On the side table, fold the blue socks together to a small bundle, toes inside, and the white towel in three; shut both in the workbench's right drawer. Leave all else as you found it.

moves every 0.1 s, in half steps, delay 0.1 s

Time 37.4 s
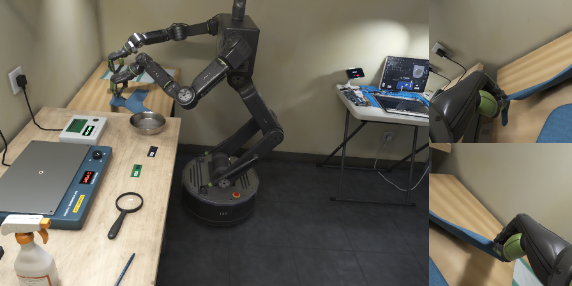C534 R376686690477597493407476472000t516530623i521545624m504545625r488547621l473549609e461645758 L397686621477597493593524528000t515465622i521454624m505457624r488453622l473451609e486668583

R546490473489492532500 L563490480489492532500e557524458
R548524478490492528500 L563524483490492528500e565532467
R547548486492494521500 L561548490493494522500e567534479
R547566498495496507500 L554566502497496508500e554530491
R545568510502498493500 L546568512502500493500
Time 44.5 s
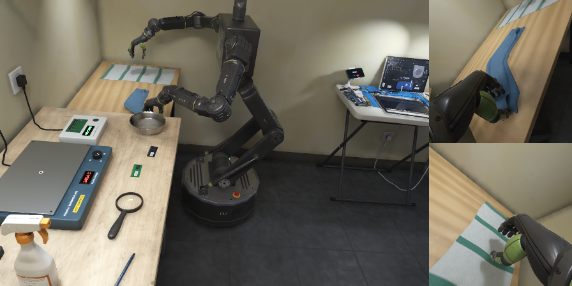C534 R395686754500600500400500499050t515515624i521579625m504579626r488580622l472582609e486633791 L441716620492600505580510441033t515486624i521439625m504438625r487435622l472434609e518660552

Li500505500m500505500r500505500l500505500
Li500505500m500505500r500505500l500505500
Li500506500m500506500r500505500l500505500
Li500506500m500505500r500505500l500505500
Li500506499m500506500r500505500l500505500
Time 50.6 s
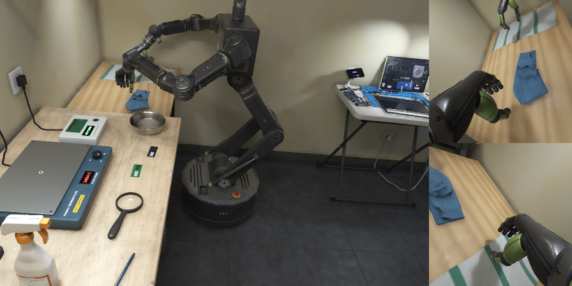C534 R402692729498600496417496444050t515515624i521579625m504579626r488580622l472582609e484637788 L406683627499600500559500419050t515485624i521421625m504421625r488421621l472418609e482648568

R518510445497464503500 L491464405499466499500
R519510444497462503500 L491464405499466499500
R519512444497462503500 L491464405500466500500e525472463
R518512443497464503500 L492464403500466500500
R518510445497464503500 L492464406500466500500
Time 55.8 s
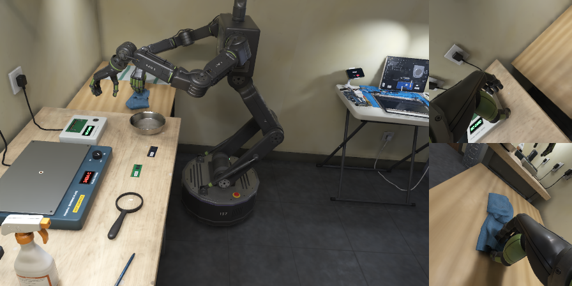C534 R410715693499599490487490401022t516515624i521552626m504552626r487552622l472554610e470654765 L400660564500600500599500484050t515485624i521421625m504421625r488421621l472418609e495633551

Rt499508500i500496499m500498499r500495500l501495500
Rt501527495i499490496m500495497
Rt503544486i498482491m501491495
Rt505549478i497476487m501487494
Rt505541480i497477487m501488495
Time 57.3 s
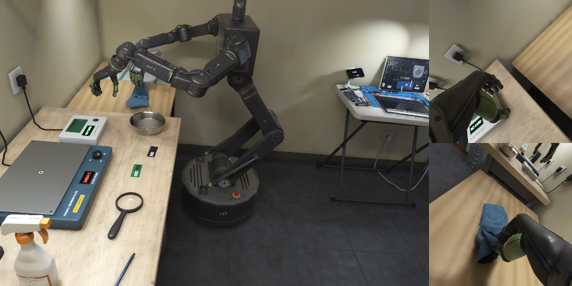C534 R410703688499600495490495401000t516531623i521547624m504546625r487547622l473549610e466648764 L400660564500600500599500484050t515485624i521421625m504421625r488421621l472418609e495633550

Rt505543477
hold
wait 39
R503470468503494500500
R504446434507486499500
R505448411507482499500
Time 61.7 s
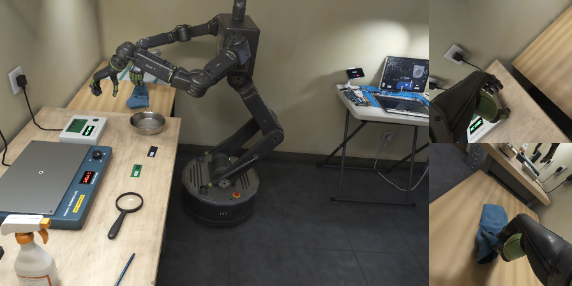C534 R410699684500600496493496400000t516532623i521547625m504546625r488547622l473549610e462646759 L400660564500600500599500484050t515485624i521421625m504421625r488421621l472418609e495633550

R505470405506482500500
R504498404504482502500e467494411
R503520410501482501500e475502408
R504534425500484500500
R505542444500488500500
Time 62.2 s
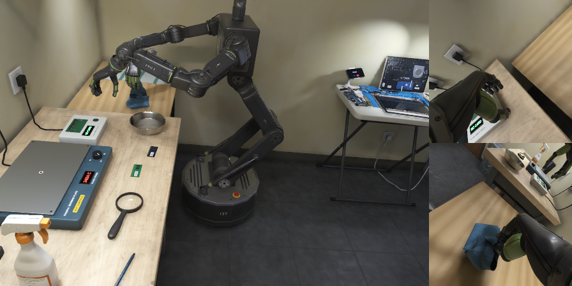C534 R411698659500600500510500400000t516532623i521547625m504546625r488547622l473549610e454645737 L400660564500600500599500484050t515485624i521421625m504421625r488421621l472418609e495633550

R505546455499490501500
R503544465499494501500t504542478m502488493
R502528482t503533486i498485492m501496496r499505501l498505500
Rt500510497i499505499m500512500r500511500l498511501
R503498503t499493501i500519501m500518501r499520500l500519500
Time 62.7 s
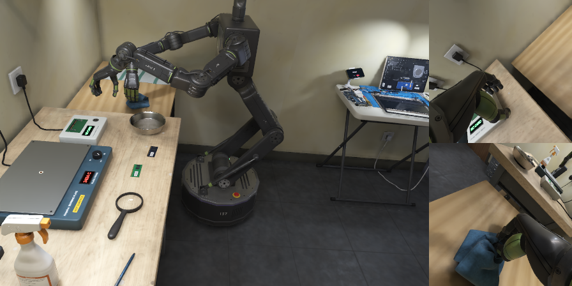C534 R411708649500600500516500401000t516534623i521550625m504548625r487549622l472551610e455649726 L400660564500600500599500484050t515485624i521421625m504421625r488421621l472418609e495633550

Rt499489502i500520500m501515500r500515500l500515500
Rt499485502i500518499m501514500r501509499l501508499
R501498501500498500500t499493501i500507500m500507500r501506500l501506499
Rt500499500i500501500
R501496499t500501500i500498501r500503500
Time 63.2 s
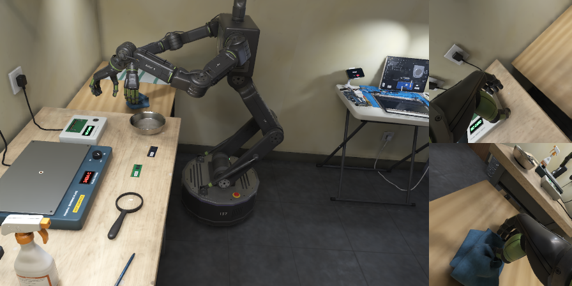C534 R411708649500600500517500401033t515523625i521572625m504569625r488568622l472569609e455649726 L400660564500600500599500484050t515485624i521421625m504421625r488421621l472418609e495633550

R503490486i500498500
R503482470
R504464469
R502446479
R502432487
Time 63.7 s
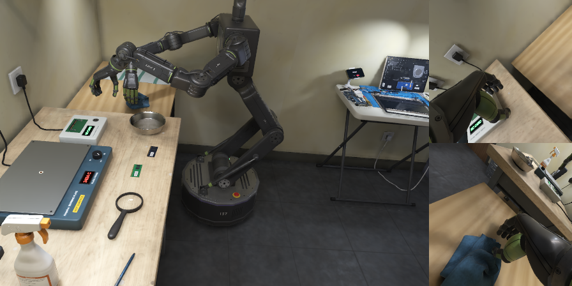C534 R411703643500600500517500401030t515524624i521569625m504569626r488570621l473572609e453646722 L400660564500600500599500484050t515485624i521421625m504421625r488421621l472418609e495633550

R503426494e486462502
R501420501e486456508
R503422503
R504448502
R501480501
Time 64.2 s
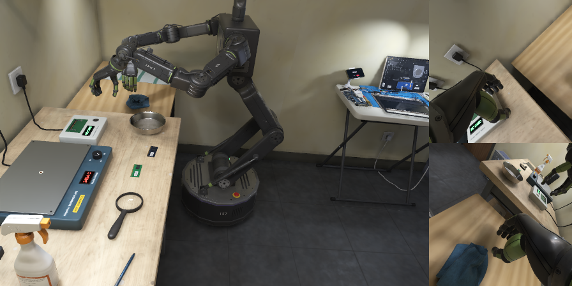C534 R411683642500600500517500401030t515524624i521569625m504569626r488570621l473572609e450637724 L400660564500600500599500484050t515485624i521421625m504421625r488421621l472418609e495633550

hold
hold
B501500499
B505502489
R503498503 B513506472
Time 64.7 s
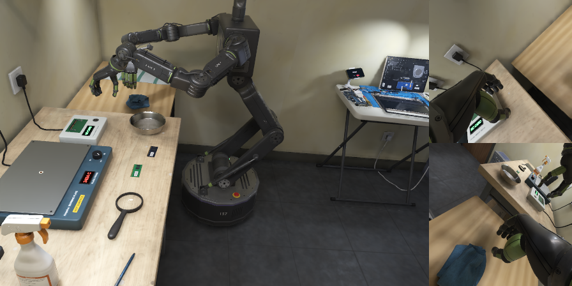C534 R411683642500600500516500401030t515524624i521569625m504569626r488570621l473572609e450637724 L399660564500600500599500484050t515485624i521421625m504421625r488421621l472418609e493633551

B520508458
B521508455
B517506465
B508503483
B502501496
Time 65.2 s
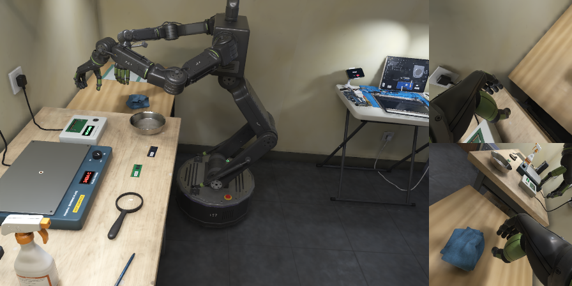C534 R398684656501600500503500400030t515524624i521569625m504569626r488570621l473572609e449637732 L376661580501600500596499470050t515485624i521421625m504421625r488421621l472418609e469633554

B500500499
B501501497
B502501495
B503502492
B505502491
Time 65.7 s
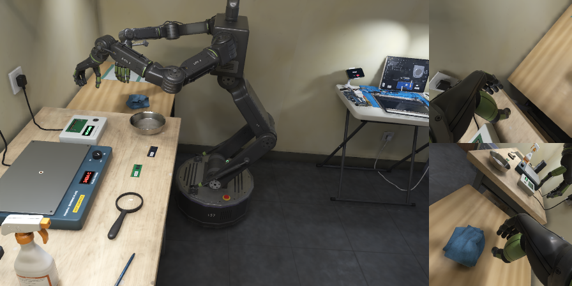C534 R399683657500600500502500400030t515524624i521569625m504569626r488570621l473572609e450637732 L376660582500600500595500469050t515485624i521421625m504421625r488421621l472418609e467633555

B506502489
B506502488
B506502487
B506503486
B507503485
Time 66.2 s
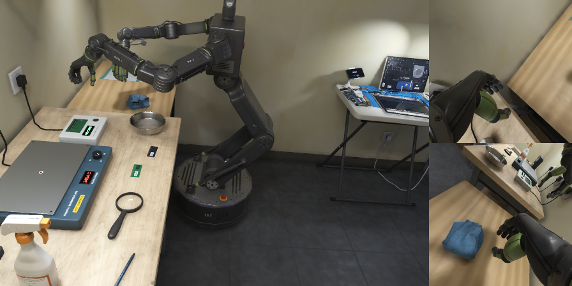C534 R395683662500600500497500400030t515524624i521569625m504569626r488570621l473572609e449637735 L369660588500600500594500465050t515485624i521421625m504421625r488421621l472418609e459633556

B507503484
B508503484
B508503483
B508504482
B508504482
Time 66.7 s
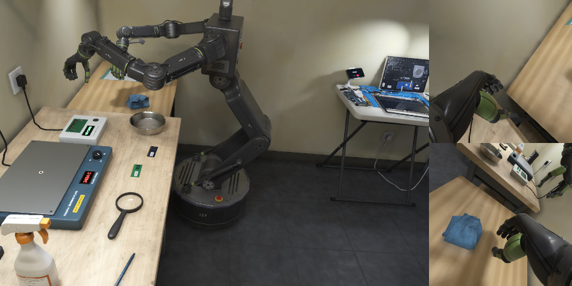C534 R391683669500600500491500400030t515524624i521569625m504569626r488570621l473572609e450637739 L360660597500600500591500460050t515485624i521421625m504421625r488421621l472418609e448633560

B508503482
B508503483
B508503483
B508503483
B508503484
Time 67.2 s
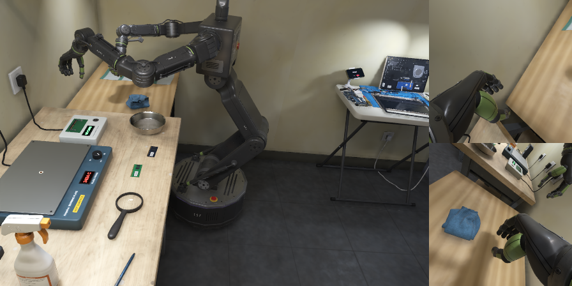C534 R387683677500600500485500401030t515524624i521569625m504569626r488570621l473572609e450637743 L352660607500600500589500454050t515485624i521421625m504421625r488421621l472418609e437633564

B507503485
B507503486
B506503487
B505503488
B505502489
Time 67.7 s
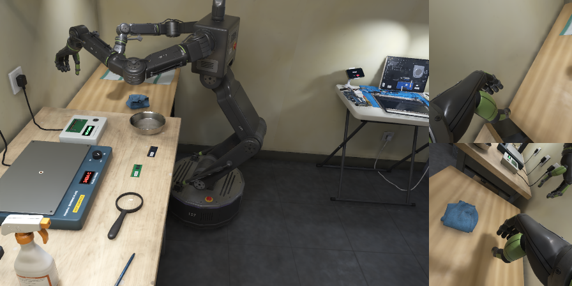C534 R384683683500600500479500402030t515524624i521569625m504569626r488570621l473572609e451637746 L345660615500600500586500449050t515485624i521421625m504421625r488421621l472418609e428633568

B504501491
B504501493
B503501494
B502501496
B501501498
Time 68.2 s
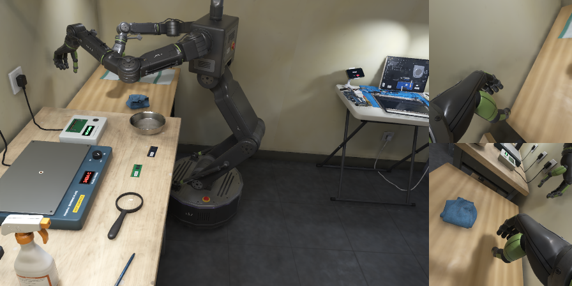C534 R383683687500600500476500403030t515524624i521569625m504569626r488570621l473572609e451637748 L342660620500600500584500446050t515485624i521421625m504421625r488421621l472418609e423633570

hold
B500500498
B501500497
B502501496
B503501495
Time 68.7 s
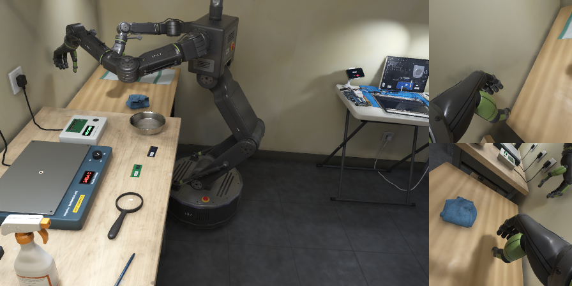C534 R382683688500600500476500403030t515524624i521569625m504569626r488570621l473572609e451637748 L341660621500600500584500446050t515485624i521421625m504421625r488421621l472418609e422633571

B503501493
B504502492
B504502492
B504502492
B503501492
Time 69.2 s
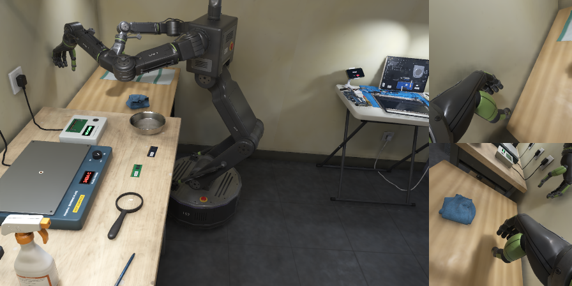C534 R381683692500600500473500404030t515524624i521569625m504569626r488570621l473572609e451637749 L338660626500600500582500443050t515485624i521421625m504421625r488421621l472418609e417633573

B503501493
B503501494
B502501495
B501501496
hold
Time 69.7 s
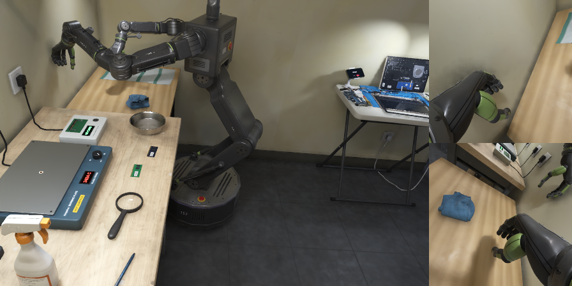C534 R380683695500600500471500404030t515524624i521569625m504569626r488570621l473572609e452637751 L335660630500600500581500442050t515485624i521421625m504421625r488422622l472418609e414633575

Lr500498500
hold
Lr499497500
hold
hold
L503498500r499497500
Lr500497500
L501496501r500497500
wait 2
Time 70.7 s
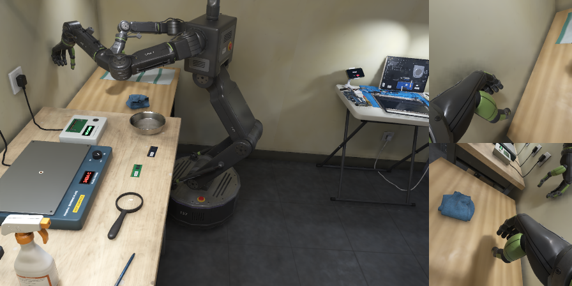C534 R380683695500600500471500404030t515524624i521569625m504569626r488570621l473572609e452637750 L336660630500600500581500441050t515486624i521421625m504421625r488419622l472418609e414633575

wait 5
L503498500
hold
hold
L501496501r499499500
hold
R503500509500502500500t500493500i500507500m500507500r500507500l500507500 L505500512r499500499
R501506540501514501500t500490500i500510500m500510500r500510500l500509500 L518514546501496499500
R497512571503526503500l500508500 L532530585501494499500
R498514586503530503500l500505500 L540536605501494499500r501501501
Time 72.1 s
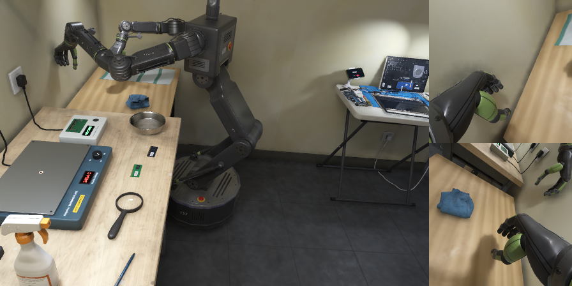C534 R380684702500600501462501408047t515516624i521578625m504578626r488579622l473580609e455637756 L339664639501600501582500443050t515486624i521421625m504421625r487419621l472418609e413636578

R499514588503532503500l500502500 L540534605501494499500r501501501
R498514583503532503500 L539534598504494499500
R497514582503530503500e530498538 L540536596504494499500
R497514582503530503500 L539536598504494499500
R497514585503530503500 L539536601501494499500
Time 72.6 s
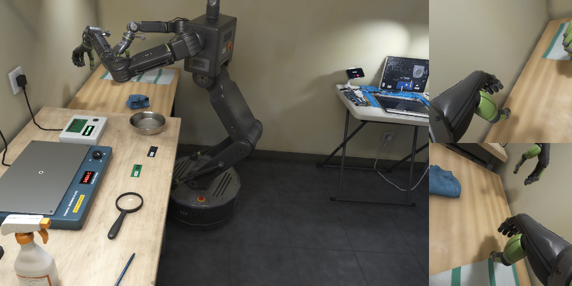C534 R378689725498600504437502423050t515514624i521579625m504579626r488580621l473582609e464638768 L348674666502600504585500448050t515486624i521421625m504421625r488420622l472418609e410643590

R497516585503530503500 L539534601501494499500e489520568
R497514585503532503500 L539534601504494499500
R498514583503530503500 L537532599504494499500
R497514582506530503500 L536534598503494500500
R495514583506530503500 L536536598503494500500
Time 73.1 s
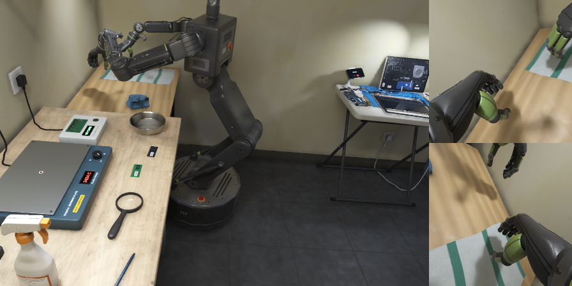C534 R377693748497600508417502444050t515514624i521579625m504579626r488580621l473582609e471639774 L358684694503600506588500453050t515486624i521421625m504421625r488420622l472418609e409649610

R495514583503530503500 L539536598504494499500
R497514582503532503500e510496510 L539536598504494499500
R497514582504532504500 L536534598503492500500e516508591
R497512582506530503500 L536534598503494500500e521502593
R497514582504530502500 L537534599504494499500e528500594
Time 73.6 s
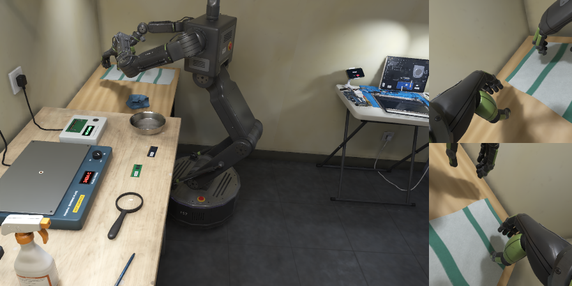C534 R375698772497599511405501470050t515514624i521579625m504579626r488580621l473582609e474639777 L367694721504600509591500458050t515486624i521421625m504421625r488420622l472418609e413653633

R496514580503530503500 L537536596504494499500e533496595
R496512572503528503500 L535532585503494500500e531484589
R497506541504516502500 L521516549e516482553
hold
hold
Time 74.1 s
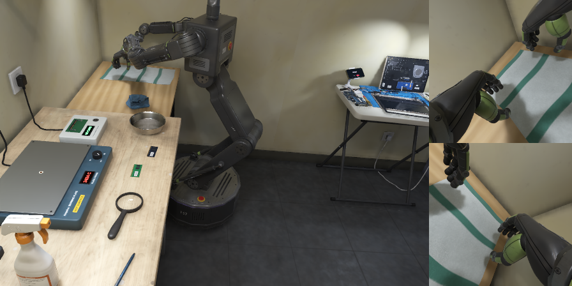C534 R374701787498599514401500488050t515514624i521579625m504579626r488580621l473582609e473639776 L374701739504599511592501462050t515486624i521421625m504421625r488420622l472418609e418650650

R503494494500500500500 L500496494501500499500
L503498497
hold
hold
hold
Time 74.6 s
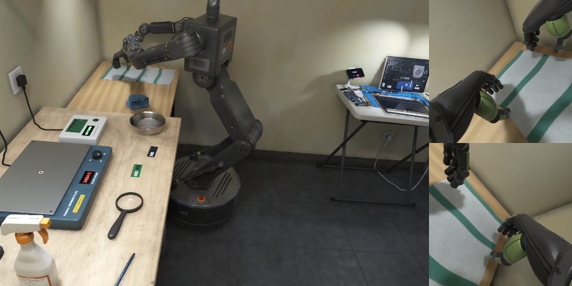C534 R375701787498599514401500488050t515514624i521579625m504579626r488580621l473582609e473639776 L374701739504599511592500462050t515486624i521421625m504421625r488420622l472418609e418651650

R500496494 L500498494
R500496492 L499498493
hold
hold
R501504499 L501504499
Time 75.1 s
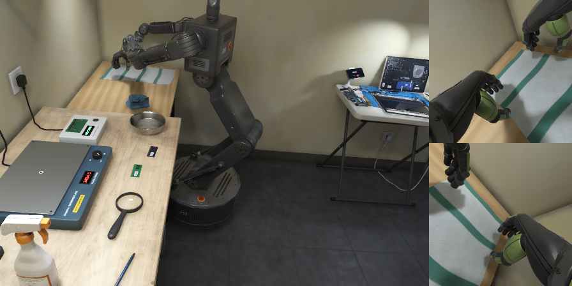C534 R374701786498599514401500488050t515514624i521579625m504579626r488580621l473582609e473639776 L374701738504599511592500462050t515486624i521421625m504421625r488420622l472418609e418651649

R503540500 L503542503e508498514
R504576499 L503578506e513498523
R504576499501502501500 L500574503e515498525
R501548499 L500546500e511498520
R501518499 L500518497e505496512
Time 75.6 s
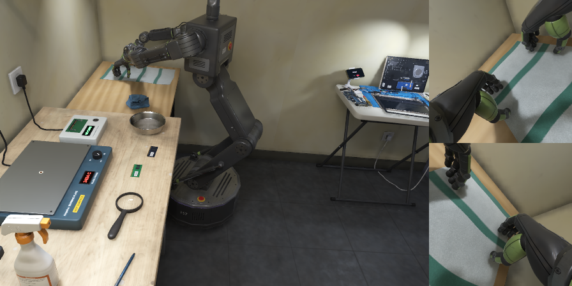C534 R374715787498599514401499489050t515514624i521579625m504579626r488580621l473582609e471646771 L374716740505599511592500462050t515486624i521421625m504421625r488420622l472418609e421650654

R504504496 Le503498506
Rt500501500
R503504497
Ri501500500
L502502496m499499501
Rt501505500i501495500m500495500r500495500l500495500 L502504496t500495500i500505500m500504501r500505500l500506500
Ri500495500
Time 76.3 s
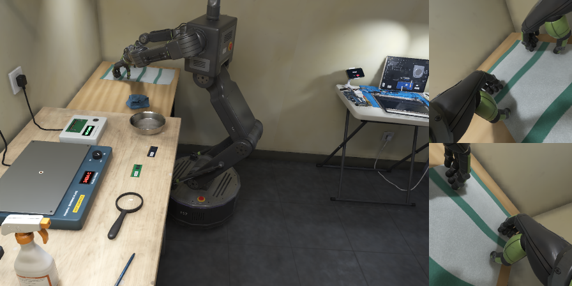C534 R374715787497599514401499489050t515514624i521579625m504579626r488579622l473581609e470646771 L373716739504599512592501461049t515485624i521422625m504422625r488421622l472420609e421650654

Rt500505500m500494500r500495500l500495500 Lt500495500i500505500m500504500r500505500l500506500
Rt500505500i500495500m500494500r500495500l500495500 Lt500496500i500505500m500505500r500505500l500506500
Ri500495500m500494500r500495500l500495500 L504504496t500496500i500505500r500505500l500506500
Rt501505500i500495500m500494500r500495500l500495500 Li500505500m500505500r500505500l500505500
Rt501505500i500495500m500494500r500495500l500495500 Lt500496500i500505500r500505500l500505500
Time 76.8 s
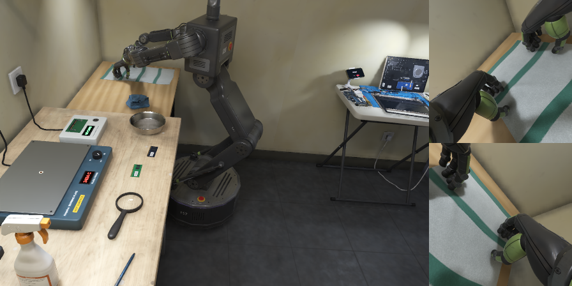C534 R374715786497599514401499489038t514518624i521575626m504569626r488570622l472572609e470646771 L373716739504599512592501462036t515479624i521430625m504425625r488429622l472430609e421650654

Rt501505500i500494500m500494500r500495500l500495500 Lt500496500i500505500m500504500r500505500l500505500
Rt501506500i500494500m500494500r500495500l500495500 Lt500496500i500505500m500504500r500505500l500505500
Rt501506500i500494500m500494500r500495500l500495500 Lt500496500i500505500m500504500r500505500l500505500
Rt500506500i500493500m500494500r500495500l500495500 Lt500495500i500505500m499504501r500505500l500505500
R506506497500500497500t500506500i500493500m500494500r500495500l500495500 Lt500495500i500506500m499504501r500506500l500505500
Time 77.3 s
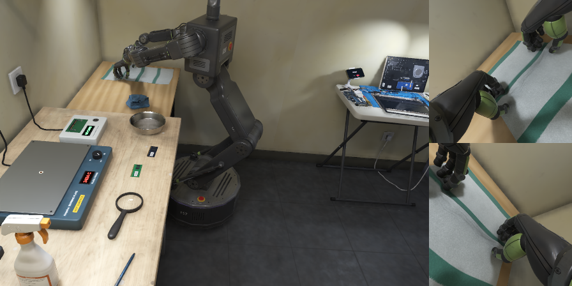C534 R374715786497599514401498489025t515525625i521570626m504560626r488563622l472564609e470646771 L373716739504599512592501462026t515474624i521438626m504430625r488437622l472437609e421650654

Rt500506499i500492499m500494499r500495500l500495500 Lt500495500i500506500m500498501r500506500l500505500
Rt500506500i500490499m500494500r500495500l500495500 Lt500495500i500506500r500506500l501505500
Rt500505500i500490499m500494500r500495500l500495500 Lt500495500i500506500m500497500r500506500l501505500
Rt500504500m500495500r500495500l500495500 Lt500495500i500506500r500506500l500505500
Rt500505500i500492499m500494500r500495500l500495500 Lt500495500i500507499r500506500l500505500
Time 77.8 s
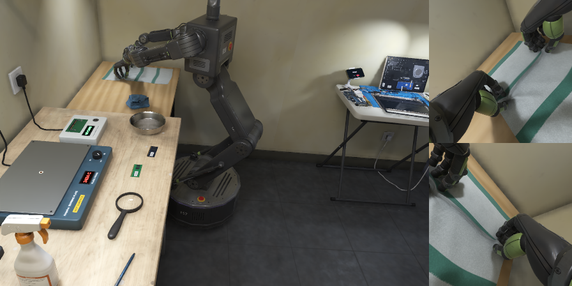C534 R374715786497599514401498489009t515533625i521563626m504551626r488555622l472557609e470646770 L374716739504599512592501462015t515467625i521446626m504430625r488446622l472445609e421650654

Rt500505500i500492499r500495500l500495500 Lt500494500i500507499r500506499l500505500
Rt500505500i500492499r500495500l501495500 Lt499494500i500506499r500506499l500505500
Rt500507499i500492499r500495500l501495500 Lt499494500
Rt500508499i500492499 Lt499493499
Rt500504499i500491499 Lt499492499
